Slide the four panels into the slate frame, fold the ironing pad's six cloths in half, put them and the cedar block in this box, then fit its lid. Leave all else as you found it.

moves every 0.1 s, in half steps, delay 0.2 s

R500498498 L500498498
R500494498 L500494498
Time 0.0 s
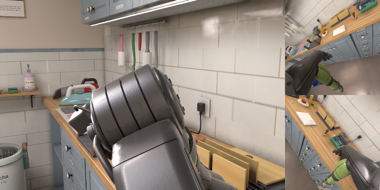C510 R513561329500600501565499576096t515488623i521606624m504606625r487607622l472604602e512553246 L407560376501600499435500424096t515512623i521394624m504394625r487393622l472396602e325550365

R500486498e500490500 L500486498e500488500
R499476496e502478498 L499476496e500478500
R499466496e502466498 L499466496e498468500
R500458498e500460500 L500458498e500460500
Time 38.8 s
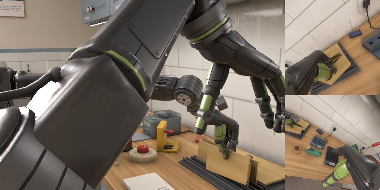C510 R535527349500600500598500521096t515488623i521606624m504606625r487607622l472604602e478522290 L557571436510599496412507454000t517460623i518444626m504447625r488452621l473451609e461524464

L451438546498496500500
L449442547500494500500
L447448547500494502500
L443466552500490502500t499470484i500524489
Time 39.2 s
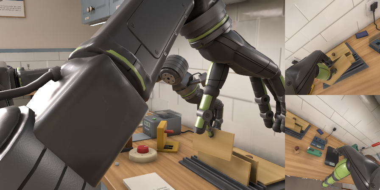C510 R535527349500600500598500521096t515488623i521606624m504606625r487607622l472604602e478522290 L546557448510599497414507450000t517460623i519444626m504447625r488452621l473451609e456517481

L438484558500484502500e465482560
L435494563500482502500
L437494565500480500500
L437496565500480500500
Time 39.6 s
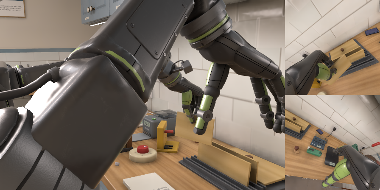C510 R535527349500600500598500521096t515488623i521606624m504606625r487607622l472604602e478522290 L535553459510599498419507442000t517460623i520444626m504447625r488452621l473451609e449514494

L437496563498480502500
L435496561498480502500t498470485
L435494561500482502500e456492543
L437494563500482502500e454492542
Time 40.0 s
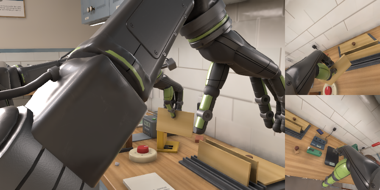C510 R535527349500600500598500521096t515488623i521606624m504606625r487607622l472604602e478522290 L520553474510599499430507429000t517460624i520444626m504447625r488452621l473451609e440514506

L437494563500480502500e454496540
L437496561500480502500e453502538
L437496561500480502500t497469484m501506497e453500534
L437496563500482502500e447500535
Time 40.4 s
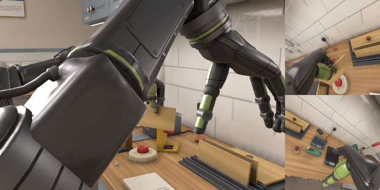C510 R535527349500600500598500521096t515488623i521606624m504606625r487607622l472604602e478522290 L506552488510600501441506420000t517460624i520444626m504448625r488452621l473451609e429513516

L437494563500482500500e446500531
L437494563500480500500e446502529
L437496561500480502500e446506527
L437494561500482502500e445502523
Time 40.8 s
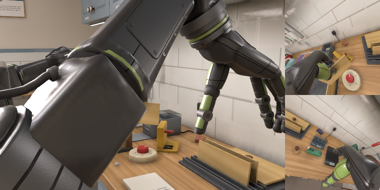C510 R535527349500600500598500521096t515488623i521606624m504606625r487607622l472604602e478522290 L495551500509600502452506413000t517460624i520444626m505447625r487452621l473451609e416513523

L437494563500480502500
L437494563502480500500t496470484i499524488m500506497
L437496561502480500500
L439498562500478500500
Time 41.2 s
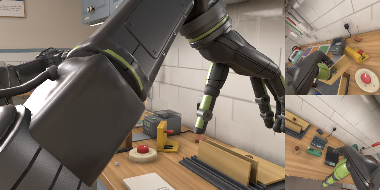C510 R535527349500600500598500521096t515488623i521606624m504606625r487607622l472604602e478522290 L482550513508600504465507407000t517460624i520445626m505447625r487451622l473451609e403514528

L443500562500474500500t496469484i498521490r501506497
L443500564500470498500e449506508
L443500564502470498500e450504506
L443502564502470498500e454504503
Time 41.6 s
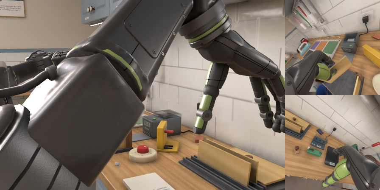C510 R535527349500600500598500521096t515488623i521606624m504606625r487607622l472604602e478522290 L469550527508600505484507402000t516461624i521446626m504447625r487451622l473451609e391517531

L443502562502470498500
L443502562500470498500
L445502563500470498500
L443502564502470498500
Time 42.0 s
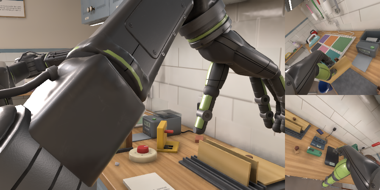C510 R535527349500600500598500521096t515488623i521606624m504606625r487607622l472604602e478522290 L457551541509599508506507400000t516461624i520445626m504447625r487451622l473451609e381518531

L445502559502472498500
L453508550502478498500
L464516538502484500500t495469484i499522489m500505497r502507497
L476518526
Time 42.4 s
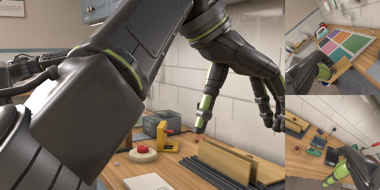C510 R535527349500600500598500521096t515488623i521606624m504606625r487607622l472604602e478522290 L446553554509599510526507404000t516461624i520445626m504447625r487451622l473451609e373521531

L486516514
L492510503
hold
hold
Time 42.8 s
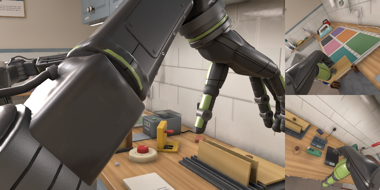C510 R535527349500600500598500521096t515488623i521606624m504606625r487607622l472604602e478522290 L442557558508599511530508405000t516461624i520445626m504447625r487451622l473451609e370522531

hold
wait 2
L502498498500498500500
Lm500504498r502507496
hold
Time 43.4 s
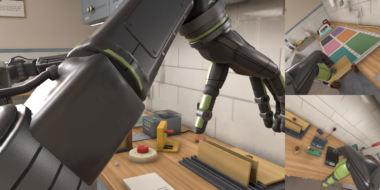C510 R535527349500600500598500521096t515488623i521606624m504606625r487607622l472604602e478522290 L443557558508599511530508405000t516461624i520445626m504447625r487451622l473451609e370522531

hold
L498498498
L498500498
L498502500502502502500
L498502500
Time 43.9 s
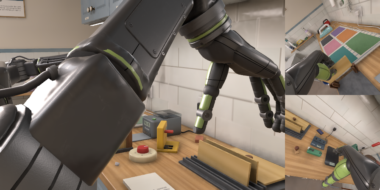C510 R535527349500600500598500521096t515488623i521606624m504606625r487607622l472604602e478522290 L443557558508599511531508405000t516461624i520445626m503447625r488451622l473451609e371522531

L500504500500502502500
L500506500501502504500
L498506500503500504500
L498504500502500502500
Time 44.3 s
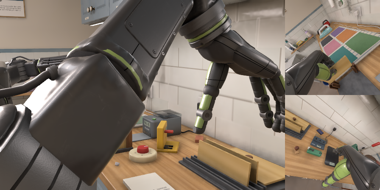C510 R535527349500600500598500521096t515488623i521606624m504606625r487607622l472604602e478522290 L443558558505599512529510405000t516461624i520445626m503447625r488451622l473451609e371523531

L498502498
L498500498500500502500
hold
Lt494470485m501504499r500506496
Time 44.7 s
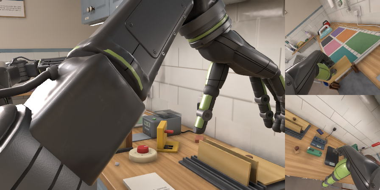C510 R535527349500600500598500521096t515488623i521606624m504606625r487607622l472604602e478522290 L443559558504599513529511405000t516461624i520445626m503447625r488451622l473451609e372523531

hold
hold
L498500498
L498504500
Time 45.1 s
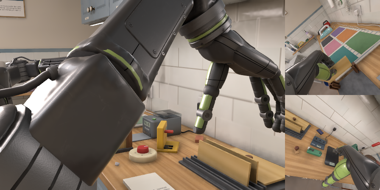C510 R535527349500600500598500521096t515488623i521606624m504606625r487607622l472604602e478522290 L443559558504599513529511405000t515461624i520446626m504447625r487450621l473451609e372523531

L498508500
L498508500
L496508499
L496510499500502500500
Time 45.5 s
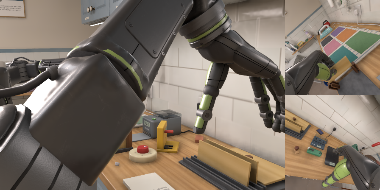C510 R535527349500600500598500521096t515488623i521606624m504606625r487607622l472604602e478522290 L443561559504599513529511405000t515461624i520446626m504447625r487450621l473451609e372523531

L498510498
L498510498
L498510500
L498508500
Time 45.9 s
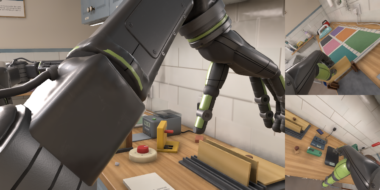C510 R535527349500600500598500521096t515488623i521606624m504606625r487607622l472604602e478522290 L443564559504599513528511405000t515461624i520446626m504447625r487450621l473451609e371524531

L496508499
L496508499
L498508500
L498510500
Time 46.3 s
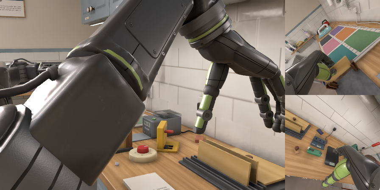C510 R535527349500600500598500521096t515488623i521606624m504606625r487607622l472604602e478522290 L443566559504599513528511405000t515461624i520446626m504447625r487450621l473451609e371524531

L498510498
L498508498
L498508498
L498510500e500492498
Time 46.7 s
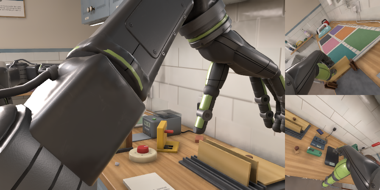C510 R535527349500600500598500521096t515488623i521606624m504606625r487607622l472604602e478522290 L443569559504599513528511405000t515461624i520446626m504447625r487450621l473451609e371525531

L498510500e498494500
L498508498
L496508499
L496508499
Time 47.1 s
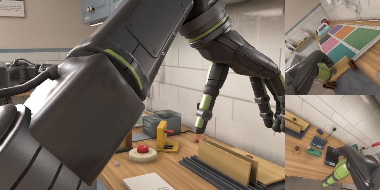C510 R535527349500600500598500521096t515488623i521606624m504606625r487607622l472604602e478522290 L443571559504599513528511405000t515461624i520446626m504447625r487450621l473451609e371525531

L498510498
L498510500
L498508500
L498508498
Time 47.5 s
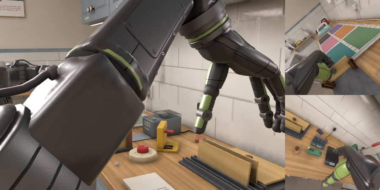C510 R535527349500600500598500521096t515488623i521606624m504606625r487607622l472604602e478522290 L443573559504599513528511405000t515461624i520446626m504447625r487450621l473451609e371525531

L498510498
L498510498
L498508500
L498508500
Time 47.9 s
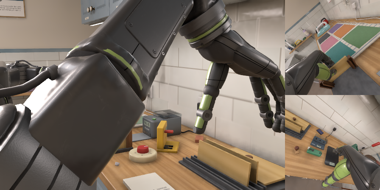C510 R535527349500600500598500521096t515488623i521606624m504606625r487607622l472604602e478522290 L443576559504599513528511405000t515461624i520446626m504447625r487450621l473451609e371526531

L498510498
L498510498
L498508498
L498508498
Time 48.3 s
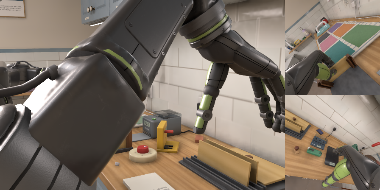C510 R535527349500600500598500521096t515488623i521606624m504606625r487607622l472604602e478522290 L443578559504599513528511405000t515461624i520446626m504447625r487450621l473451609e372526531

L498508498
L498508498
L498506500
hold
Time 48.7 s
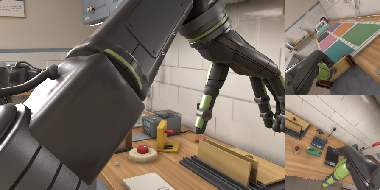C510 R535527349500600500598500521096t515488623i521606624m504606625r487607622l472604602e478522290 L443580559504599513528511405000t515461624i520446626m504447625r487450621l473451609e372527531

hold
L498502500
hold
Lt496484494i500511496m500502499r501503499
Lt500501500i500501500m500501500r500501500
Lt500502500i500498500m500498500r500498500l500498500
Lt500504500i499496500m500496500r500495500l500495500
Lt500509500i500490499m500489500r499482502l499485501
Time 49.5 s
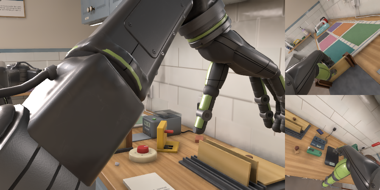C510 R534527349500600500598500521096t515488623i521606624m504606625r487607622l472604602e478522290 L443580559504599513528511405003t515463624i520444626m504447626r487450622l473451609e372527531

Lt500509500m500490500r500487500l499487500
Lt500504500i501495500m500494500
Lr501499499l500495500
hold
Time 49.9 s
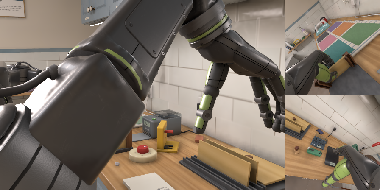C510 R535527349500600500598500521096t515488623i521606624m504606625r487607622l472604602e478522290 L443581559504599513528511405021t515472624i520435625m504436626r486435622l472437609e372527531

Li500501500
hold
hold
L498486498
L498470498
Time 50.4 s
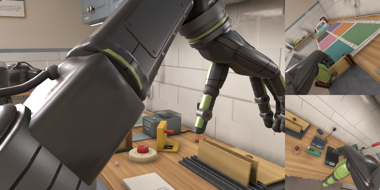C510 R535527349500600500598500521096t515488623i521606624m504606625r487607622l472604602e478522290 L443581559504599513528511405020t515471624i521436626m504436626r487435621l472433609e372527531

L500452498
L503442493
L521440478500510500500
L543444463498520502500
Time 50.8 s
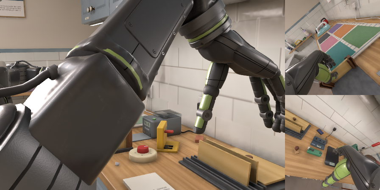C510 R535527349500600500598500521096t515488623i521606624m504606625r487607622l472604602e478522290 L444570558504599513527511404020t515471624i521436626m504436626r487435621l472433609e372525531

L557450452498524502500
L563458448498526502500e549480502
L564472443498526502500e553476500
L567486439500526500500t500499500r500501500l500501500
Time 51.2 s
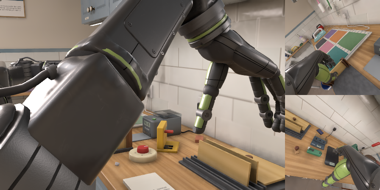C510 R535527349500600500598500521096t515488623i521606624m504606625r487607622l472604602e478521290 L455561549504599511511510401020t515471624i521436626m504436626r487435621l472433609e380522532

L567494439500524500500
L569496436500526500500i500501500m500501500
L569496438500526498500
L569496438500526498500t500499500i500501500
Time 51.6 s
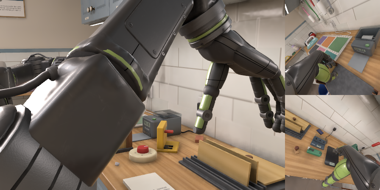C510 R535527349500600500598500521096t515488623i521606624m504606625r487607622l472604602e478522290 L470560535506599510492510401019t515470624i521436626m504436626r487436621l472434609e393519531

L567498439500524500500e559490487
L567496439500524500500
L567496439500524498500
L567496439500526498500r500501500l500501500
